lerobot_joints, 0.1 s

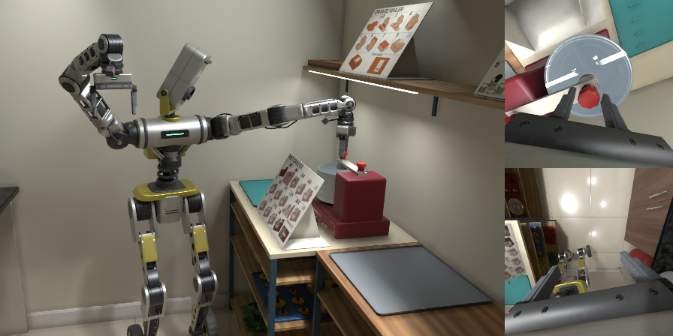R joints -22 147 46 69 -42 112 -156, 402 -279 518, 0 0 -100, 0 -100 0, 110. L joints 109 30 85 44 76 99 146, 378 656 292, 1 0 -100, -65 76 -1, 47. Torso joints 415. Base. Camera 1892 -513 749, -86 42 -27, 43 90 2
{"right_j1.pos": -21.7, "right_j2.pos": 147.1, "right_j3.pos": 46.3, "right_j4.pos": 69.0, "right_j5.pos": -41.8, "right_j6.pos": 112.4, "right_j7.pos": -156.3, "right_grip.pos": 100, "left_j1.pos": 109.1, "left_j2.pos": 29.6, "left_j3.pos": 84.8, "left_j4.pos": 43.7, "left_j5.pos": 75.8, "left_j6.pos": 98.8, "left_j7.pos": 145.6, "left_grip.pos": 43, "t1.pos": 414.9, "forward.pos": 0.0, "left.pos": 0.0, "turn_left.pos": 0.0}

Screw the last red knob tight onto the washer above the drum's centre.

{"right_j1.pos": -21.7, "right_j2.pos": 147.0, "right_j3.pos": 46.3, "right_j4.pos": 69.0, "right_j5.pos": -41.8, "right_j6.pos": 112.4, "right_j7.pos": -156.3, "right_grip.pos": 100, "left_j1.pos": 109.1, "left_j2.pos": 29.6, "left_j3.pos": 84.8, "left_j4.pos": 43.6, "left_j5.pos": 75.8, "left_j6.pos": 98.8, "left_j7.pos": 145.6, "left_grip.pos": 6, "t1.pos": 414.9, "forward.pos": 0.0, "left.pos": 0.0, "turn_left.pos": 0.0}
